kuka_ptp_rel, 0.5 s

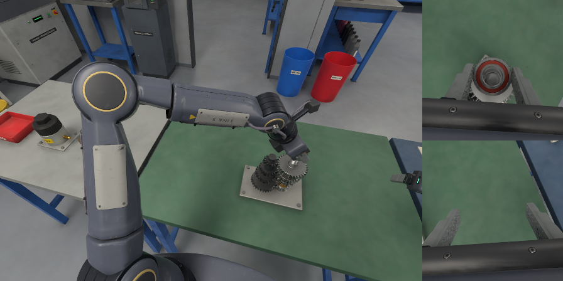R joints -62 12 -99 115 28 22 134, 441 -434 218, 60 -16 -79, -25 -97 0, 90. L joints -8 41 42 95 133 -36 8, 477 -132 228, 31 -53 -79, -87 -50 0, 51. Torso joints 540. Base. Camera 48 19 701, 64 17 -75, 26 -97 0

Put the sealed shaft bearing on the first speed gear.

R: PTP_REL {A1 -0.05, A2 -0.01, A3 -0.06, A4 0.00, A5 0.00, A6 0.01, A7 -0.02}
L: PTP_REL {A1 -0.27, A2 0.22, A3 -0.61, A4 0.76, A5 -0.73, A6 1.00, A7 0.83}
L: GRIP(41.7)
